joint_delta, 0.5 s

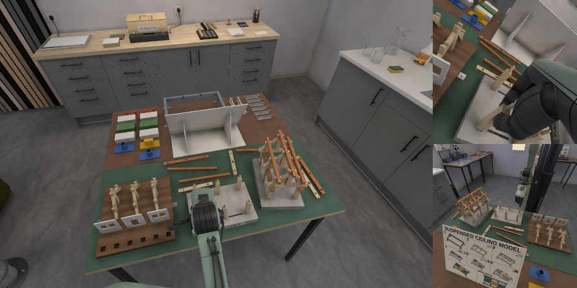R joints -57 -7 128 -4 -82 6, 314 366 109, 3 4 -100, 64 77 5, 2, tips 20 41 149, 21 70 150, 9 54 76, -14 52 67. Torso joints 751. Base. Head 44 45. Camera 88 56 863, 50 49 -71, 70 -71 0

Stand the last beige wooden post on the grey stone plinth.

R501489483500532500498t502515496i502486495m500499500r500500500 B500500500
